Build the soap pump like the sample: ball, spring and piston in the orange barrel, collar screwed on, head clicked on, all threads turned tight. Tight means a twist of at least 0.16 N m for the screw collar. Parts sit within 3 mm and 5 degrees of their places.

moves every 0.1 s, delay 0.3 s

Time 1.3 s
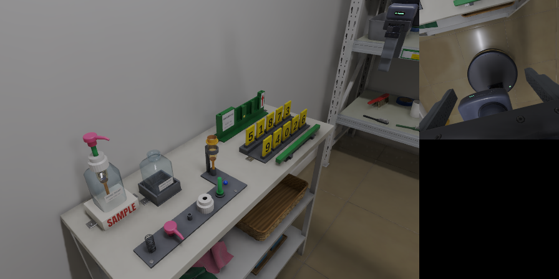C532 R601556413500600500563500578110e654494346

hold
B503503500
B510509500
R499500500 B519518500
B528527500
B536534501
B541539501
B544542501
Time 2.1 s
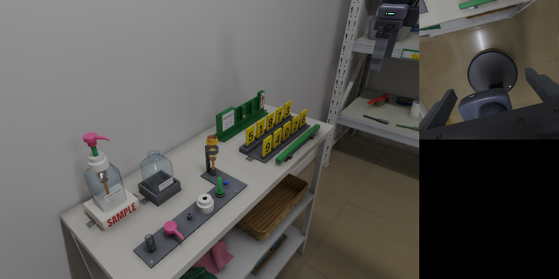C532 R594556412499600500563501578110e648494346

B545542500
B544541500
B539537501
B534532501
B526525500
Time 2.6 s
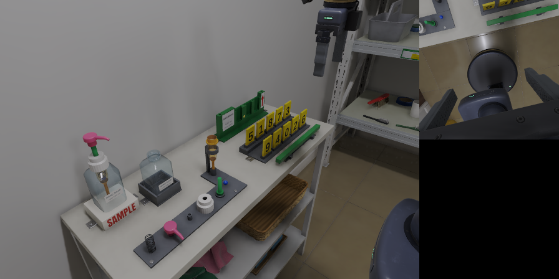C532 R561556410500600500563500578110e617494343

B518517500
B508507500
hold
hold
hold
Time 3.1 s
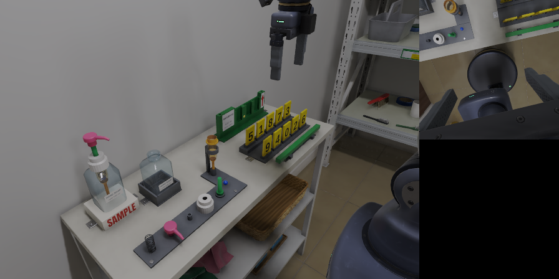C532 R540556408500600500562500578110e594494341

hold
R490505504500500500491
R480511508500501500475
R471521511500502500500
R466529512500502500468
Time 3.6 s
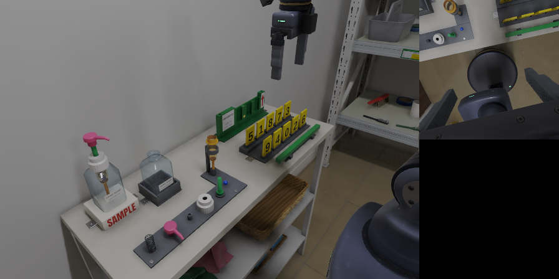C532 R541557408500600500562500578110e593494341

R463532513500502500500
R463533513500502500470
R464535513500502501500
R465535513501502501480
R466534513501502501500
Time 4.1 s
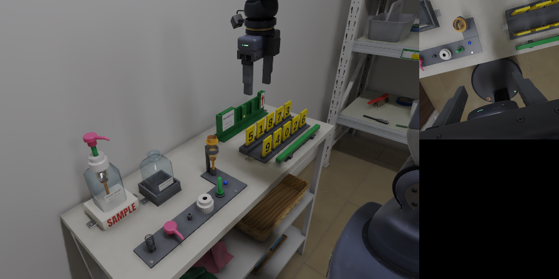C532 R523571414501600499565500576069e582496353

R466535513500502501500
R469533511
R474530509500501500500
R482524506
R489518504
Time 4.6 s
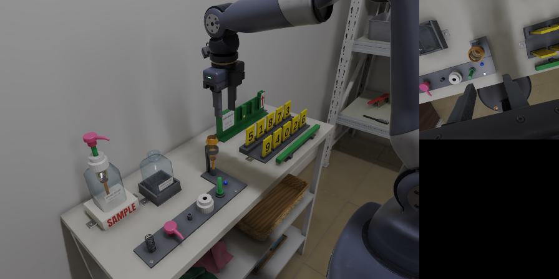C532 R503590420500600499568500573044e565503367

R496509502
hold
R501499500
hold
hold
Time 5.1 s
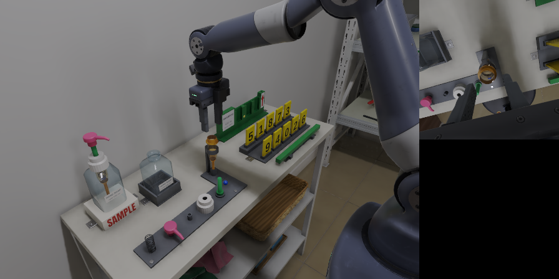C532 R495601423501600499568500573044e555509373

hold
R502498500
hold
R502499499
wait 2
R501499500
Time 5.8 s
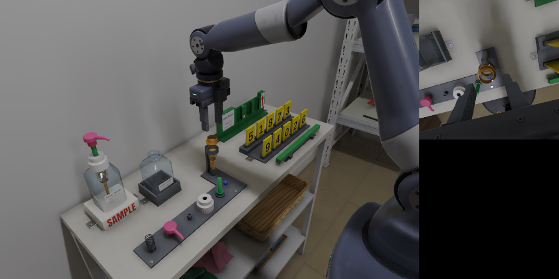C532 R495600423500600500568500573044e556509373

R500506499500500500497
R499518498
R498525497500500500495
R499523498
R501515499
R501506499
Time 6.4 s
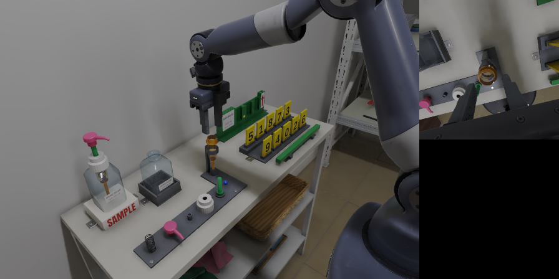C532 R495604422500600500568500573041e555510374

hold
hold
R501499500501500500487
hold
hold
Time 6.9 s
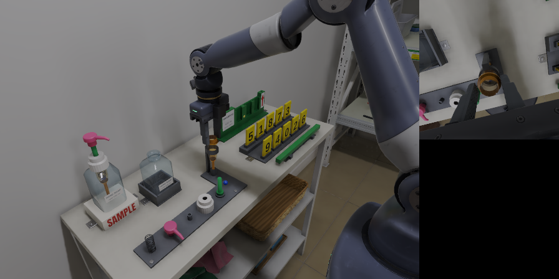C532 R495611422500600500568500573038e552512375

hold
hold
hold
R501485500
R501471500
R501462500
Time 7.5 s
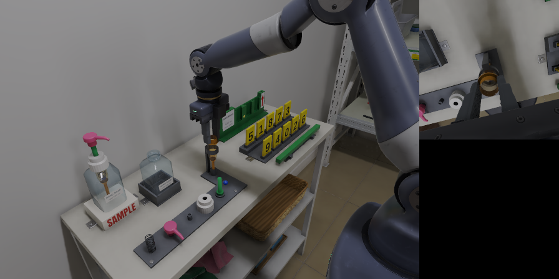C532 R495611422501600500568499573027e552512375

R501459500
R502457499
R499458498
R487462495
R473469490
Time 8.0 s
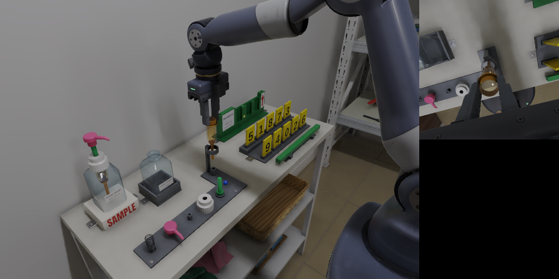C532 R495594422500600500568499573027e557508372

R462478487
R456485485
R454490483
R455493483
R458495485
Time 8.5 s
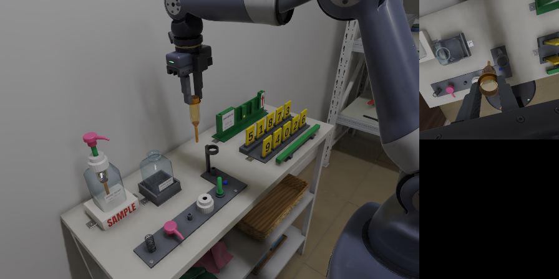C532 R481577417501600500568499573027e553509370

R463498487
R472502490
R482504493
R492503497
R499501499500501501500
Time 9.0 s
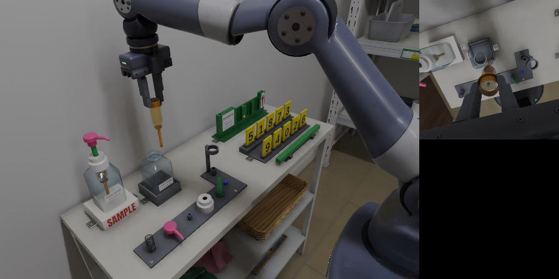C532 R458574408501600500568499573027e535522371

hold
hold
hold
hold
R500514500
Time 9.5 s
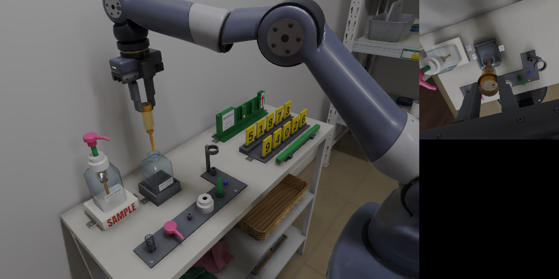C532 R455576407500600500569500572027e531526371

R499530499
R500539499
R501540499
R502540500
R502535500
R502529500
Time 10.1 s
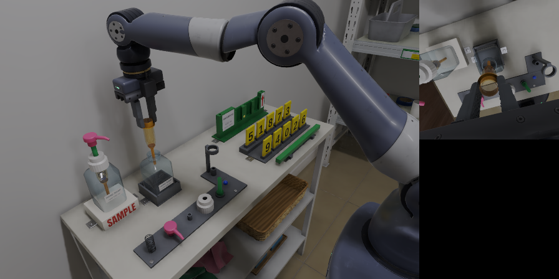C532 R454590407500600500569499572027e531526371

R501523500
R501516500
R501510500500499500513
R502505500
hold
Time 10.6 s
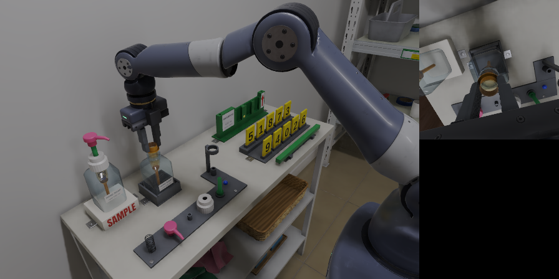C532 R454607407500600500569500572027e530528371

R501499500
hold
hold
R501492500
R504485500500501501500
R519481501501502502500
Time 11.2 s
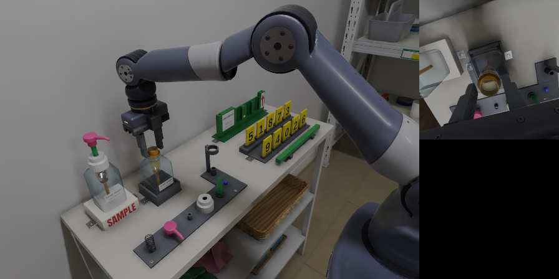C532 R454609407500600500568499573040e529529372

R535481502502503502497
R546490502503504503500
R550501502503504503497
R550510503503504502497
R549515502503504502497
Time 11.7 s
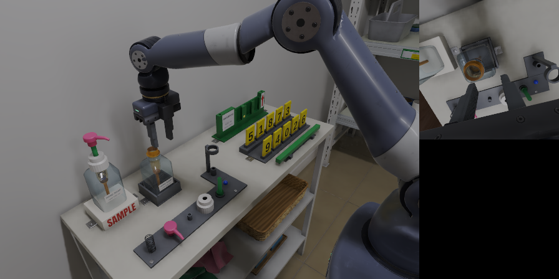C532 R464601407497600503571500570037e537520370

R547521502503504502497
R543526502503504502497
R538533502503504502500
R532537502503504502500
R523539501502503502500
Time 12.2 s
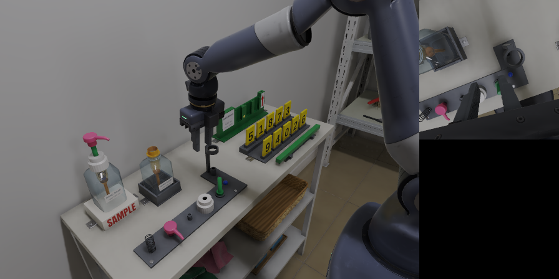C532 R490610409493599509576500565030e555507366

R514537501502502502500
R507531501
R504523500
R502512500
hold
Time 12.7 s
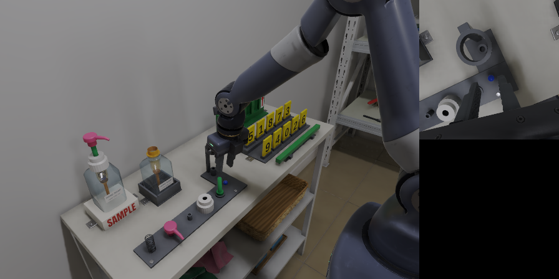C532 R503630411489598514580500560030e556508369

hold
hold
R499508499500501500497
R499517499500501500494
R499518499
R500513499
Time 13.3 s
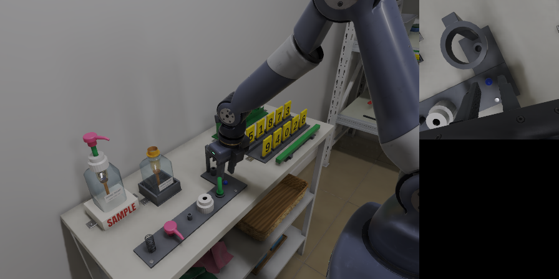C532 R504635411489598514580500560030e553510372

R501507500
hold
hold
R500499500500500500487
hold
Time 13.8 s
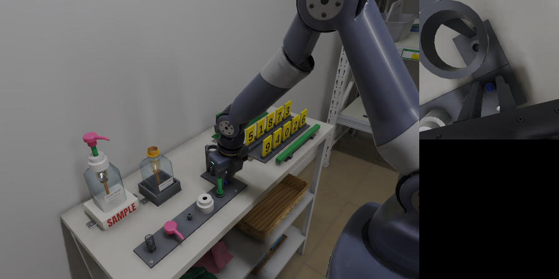C532 R503642410490598514580500559024e548514374

hold
hold
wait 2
R501493500
R501485500
R499469499499500499500
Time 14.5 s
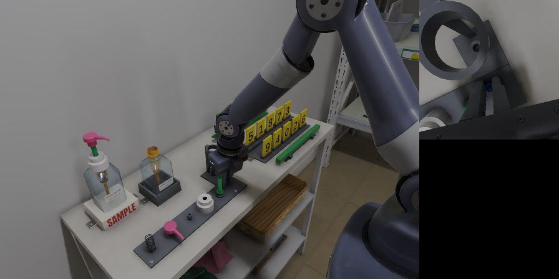C532 R503642410490599514580500560013e548514374

R495455499497500498500
R488449499496500498500
R482451499497500498500
R473455498497500498500
R466460498497500497500
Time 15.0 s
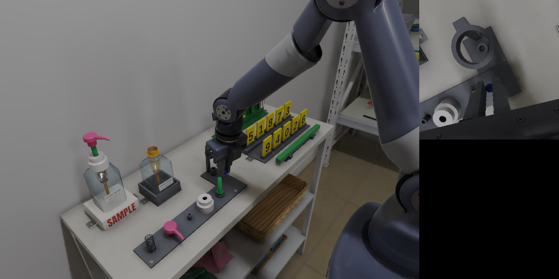C532 R502629410491599512580500560013e554509370

R460466499496500497500
R456473499496500498500
R452480499497500498500
R450486498497500498500
R453494498497500498500
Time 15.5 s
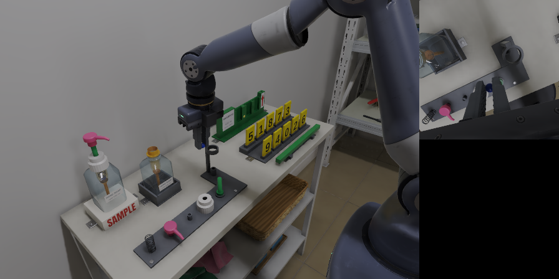C532 R485606409496600506580500560013e552508366

R457500499498500499500
R469507500
R481511500
R492507500
hold
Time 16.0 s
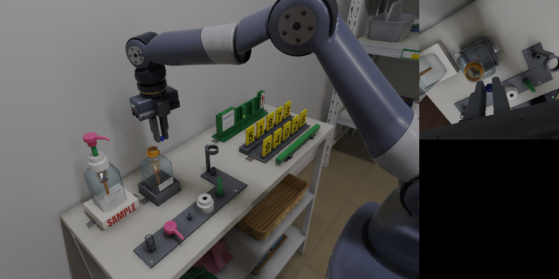C532 R459600407501600500580499560013e534524371

hold
hold
hold
R501505501
R502510501500500500508
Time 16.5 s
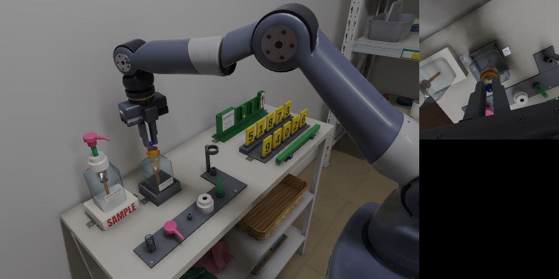C532 R454603407500600500580500560013e529528372

R502508500
hold
hold
hold
hold
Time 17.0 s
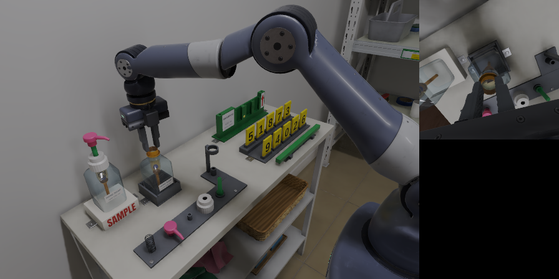C532 R454606407500600500580500560021e529529372

hold
R504495491500499500500
R508491480500498500504
R511495467500497500500
R512503458500496500505
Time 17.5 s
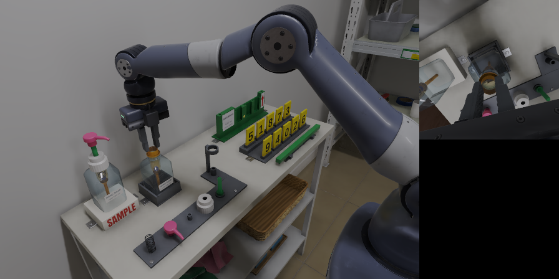C532 R454606407500600500580500560021e529529372

R511509454500495500500
R509512454500495500504
R506516454499496500500
R504518455499496500500
R501520457500495500500
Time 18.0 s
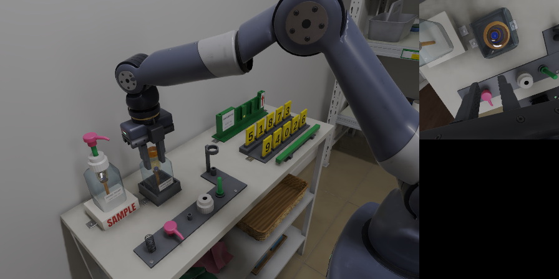C532 R460607387500600501576499565034e535519362

R498522458500495501500
R494523464499496500500
R492522472499498500503
R493519481500499501500
R496515489
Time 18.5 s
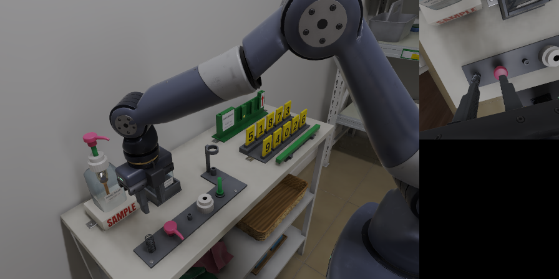C532 R460619362500600500570500572034e534517352

R498508495
R500502499
hold
hold
hold
